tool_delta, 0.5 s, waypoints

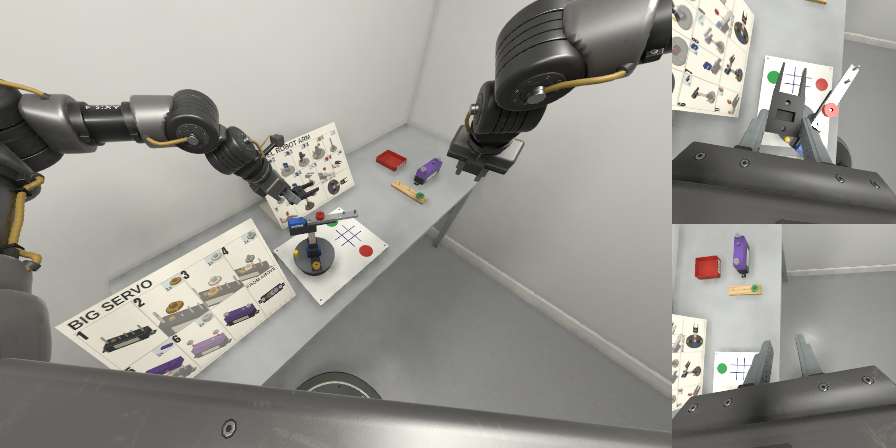R 309 320 425, 29 87 41, 81 0 -58, 32. L -126 429 467, 40 86 32, 61 1 -79, 43. Base. Head 5 50. Camera 726, 0 77 64, 100 0 0

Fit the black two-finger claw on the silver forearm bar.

R500499500500500500500 L579590543476495533490 B500500500 E503499
